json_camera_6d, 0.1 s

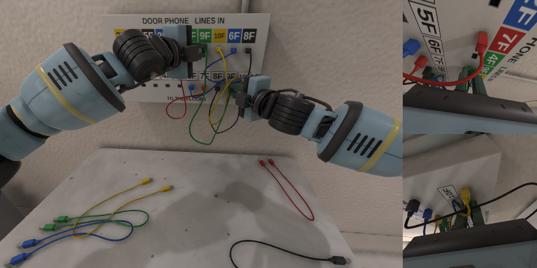R 95 -138 512, -44 -46 77, 0 86 52, 12. L 2 -232 464, 57 -42 71, 0 -86 -51, 12. Base. Head 2 31. Camera 1205, 0 -86 -51
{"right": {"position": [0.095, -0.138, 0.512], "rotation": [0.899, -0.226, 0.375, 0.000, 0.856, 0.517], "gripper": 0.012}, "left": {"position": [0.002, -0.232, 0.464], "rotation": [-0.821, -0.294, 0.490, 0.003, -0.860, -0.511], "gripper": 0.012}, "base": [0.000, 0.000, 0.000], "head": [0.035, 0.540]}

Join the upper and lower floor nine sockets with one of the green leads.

{"right": {"position": [0.095, -0.136, 0.510], "rotation": [0.901, -0.224, 0.371, 0.000, 0.856, 0.518], "gripper": 0.000}, "left": {"position": [0.001, -0.230, 0.462], "rotation": [-0.823, -0.291, 0.487, 0.002, -0.860, -0.511], "gripper": 0.000}, "base": [0.000, 0.000, 0.000], "head": [0.035, 0.540]}
